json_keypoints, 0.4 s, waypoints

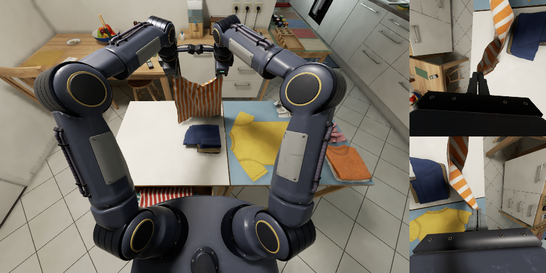R 652 -63 1166, 39 2 -92, 92 2 39, 1. L 652 129 1165, 40 -2 -92, -92 0 -40, 2. Base. Head 0 56. Camera 45 0 1571, 56 0 -83, 0 -100 0
{"right": {"points": [604.6, -65.8, 1276.0, 641.7, -63.0, 1161.5, 661.5, -62.6, 1169.9]}, "left": {"points": [604.4, 131.4, 1275.1, 641.8, 128.9, 1160.5, 662.3, 128.8, 1169.4]}, "base": [0.0, 0.0, 0.000], "head": [-0.001, 0.979]}

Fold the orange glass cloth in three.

{"right": {"points": [584.5, -62.8, 1330.5, 630.3, -61.5, 1219.1, 648.1, -61.3, 1228.3]}, "left": {"points": [583.5, 141.0, 1330.4, 629.7, 139.4, 1219.2, 647.5, 139.3, 1228.4]}, "base": [0.1, -0.1, 0.000]}
